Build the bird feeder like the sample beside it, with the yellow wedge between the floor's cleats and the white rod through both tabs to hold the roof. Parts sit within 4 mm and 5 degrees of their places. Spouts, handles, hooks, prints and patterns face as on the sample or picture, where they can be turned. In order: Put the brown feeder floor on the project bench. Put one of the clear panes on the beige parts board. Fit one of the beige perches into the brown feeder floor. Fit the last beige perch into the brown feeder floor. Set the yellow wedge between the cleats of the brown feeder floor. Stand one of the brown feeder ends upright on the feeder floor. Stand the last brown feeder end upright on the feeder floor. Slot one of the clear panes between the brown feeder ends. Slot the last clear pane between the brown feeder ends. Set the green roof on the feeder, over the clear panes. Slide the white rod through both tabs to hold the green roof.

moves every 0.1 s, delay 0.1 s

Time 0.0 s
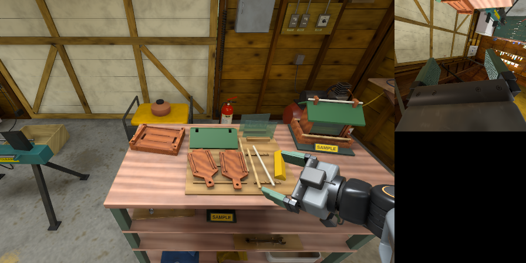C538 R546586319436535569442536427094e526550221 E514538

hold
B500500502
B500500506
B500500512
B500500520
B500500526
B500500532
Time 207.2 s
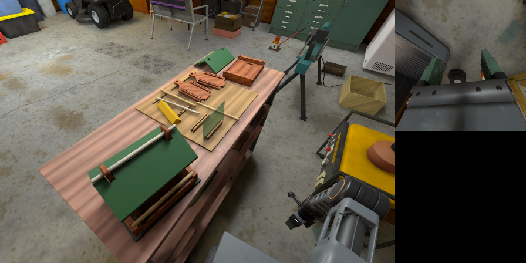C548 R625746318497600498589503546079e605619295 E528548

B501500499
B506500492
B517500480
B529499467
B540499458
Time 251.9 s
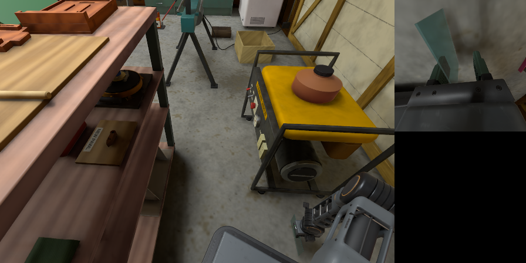C548 R627741303520598498597480490046e607610292 E528548

R492501501500500500474
R492501501
R492502500500500500477
R492502500
R493502501
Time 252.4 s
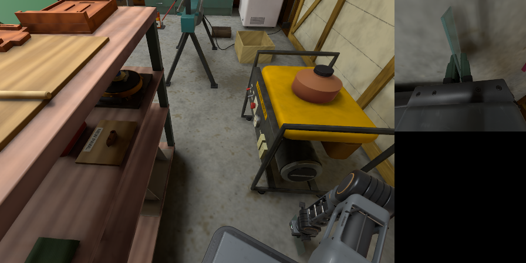C548 R623742303520598498597480490003e605610294 E528548

R493501501
R494502500
R496502500
R497502500
R497502500
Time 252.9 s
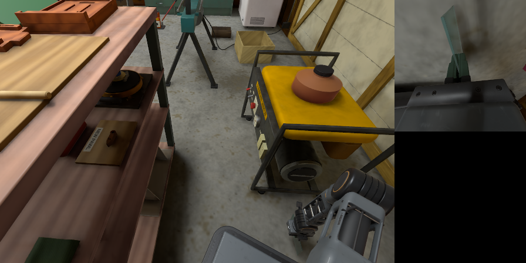C548 R621742304521598499597478490002e603610296 E528548

hold
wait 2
R499501499
R499499499
R500495499e500495500
R500490500e500490500
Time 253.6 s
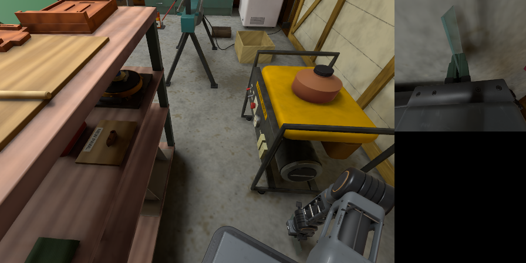C548 R620742303520598499597479490002e603610296 E528548

R500486500e500487500
R500484500e500484500
R500481500e500481500
R500477500e500478500
R500475500e500475500
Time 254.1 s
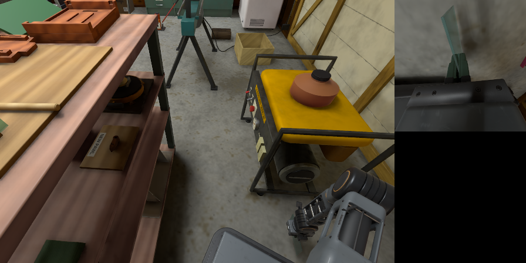C548 R620742303520598499597480490002e603609296 E528548

R501473501e499474500
R500478501e499478500
R500484500e500484500
R500484499e500484500
R500484500e500484500
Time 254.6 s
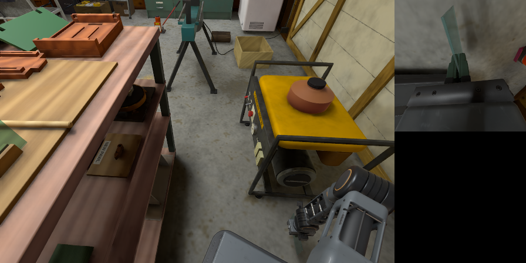C548 R620740303520598499597480490002e603607296 E528548

R500483500e500484501
R500482500e500482501
R500479500e500479500
R500480500e500480500
R500480500e500480500
